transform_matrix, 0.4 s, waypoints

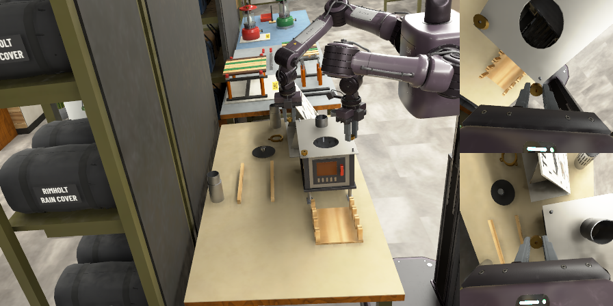R 508 -335 261, 0 -14 -99, -100 9 -1, 24. L 293 -83 286, 0 1 -100, -76 -65 -1, 25. Base. Camera 531 1366 1061, 13 -87 -48, -99 -7 -14
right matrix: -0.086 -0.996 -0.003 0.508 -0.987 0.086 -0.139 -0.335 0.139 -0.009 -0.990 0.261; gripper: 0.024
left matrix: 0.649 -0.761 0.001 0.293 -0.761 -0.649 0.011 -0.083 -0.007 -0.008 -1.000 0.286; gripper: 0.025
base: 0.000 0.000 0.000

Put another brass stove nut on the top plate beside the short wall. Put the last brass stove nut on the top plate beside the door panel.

right matrix: 0.246 -0.969 0.034 0.465 -0.959 -0.249 -0.135 -0.390 0.139 0.001 -0.990 0.272; gripper: 0.000
left matrix: 0.707 -0.708 -0.003 0.286 -0.708 -0.707 0.000 -0.092 -0.003 0.002 -1.000 0.271; gripper: 0.000
